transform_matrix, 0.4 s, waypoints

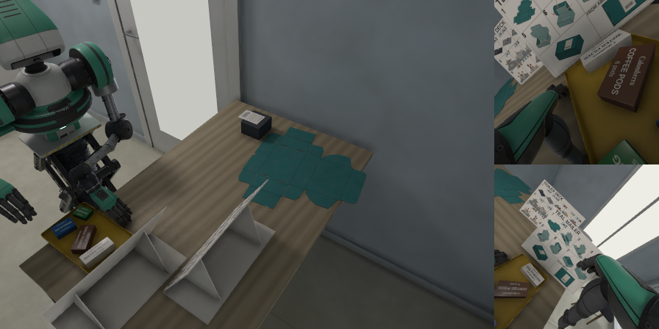R 428 -340 1136, 9 2 -100, 96 26 9, 96, tips 15 -12 123, 21 104 125, 4 107 125, -13 107 122, -27 102 104. L 388 -96 816, 0 0 -100, -99 -12 0, 96, tips 16 36 106, 21 -129 107, 4 -131 108, -13 -131 105, -31 -125 83. Base. Camera 1378 -417 1931, -47 56 -69, 77 63 -1
right matrix: -0.256 0.963 0.089 0.428 0.967 0.255 0.024 -0.340 0.000 0.092 -0.996 1.136; gripper: 0.096; thumb: 0.015 -0.012 0.123; index: 0.021 0.104 0.125; middle: 0.004 0.107 0.125; ring: -0.013 0.107 0.122; little: -0.027 0.102 0.104
left matrix: 0.116 -0.993 -0.001 0.388 -0.993 -0.116 0.002 -0.096 -0.002 0.000 -1.000 0.816; gripper: 0.096; thumb: 0.016 0.036 0.106; index: 0.021 -0.129 0.107; middle: 0.004 -0.131 0.108; ring: -0.013 -0.131 0.105; little: -0.031 -0.125 0.083
base: 0.000 0.000 0.000

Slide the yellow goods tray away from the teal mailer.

right matrix: -0.256 0.963 0.088 0.429 0.967 0.255 0.024 -0.340 0.001 0.091 -0.996 1.135; index: 0.021 0.106 0.125; little: -0.029 0.105 0.102
left matrix: 0.107 -0.994 -0.006 0.392 -0.994 -0.107 -0.003 -0.128 0.002 0.007 -1.000 0.816; thumb: 0.017 0.036 0.106; index: 0.022 -0.130 0.107; middle: 0.005 -0.128 0.109; ring: -0.013 -0.131 0.104; little: -0.031 -0.124 0.084
